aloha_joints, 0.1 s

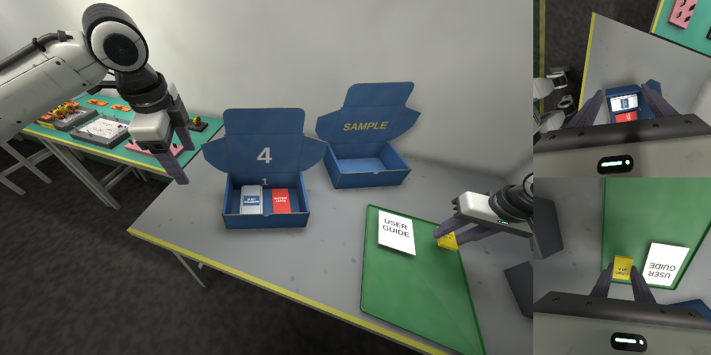R joints 91 88 -109 106 79 -67 43, 392 -490 67, 13 -5 -99, 38 92 0, 39. L joints 85 41 -69 102 81 -103 -28, 498 190 242, 18 0 -98, 98 6 18, 90. Torso joints 392. Base. Head 0 47. Camera 150 -1 561, 68 0 -73, -1 -100 0
[1.481, 0.710, -1.196, 1.787, 1.412, -1.806, -0.492, 0.70, 1.593, 1.538, -1.897, 1.854, 1.385, -1.170, 0.753, 0.30, 0.392, 0.000, 0.000, 0.000, -0.006, 0.820]

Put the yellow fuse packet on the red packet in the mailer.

[1.481, 0.710, -1.196, 1.786, 1.412, -1.806, -0.492, 0.70, 1.664, 1.534, -1.788, 1.915, 1.436, -1.351, 0.772, 0.29, 0.392, 0.000, 0.000, 0.000, -0.005, 0.820]
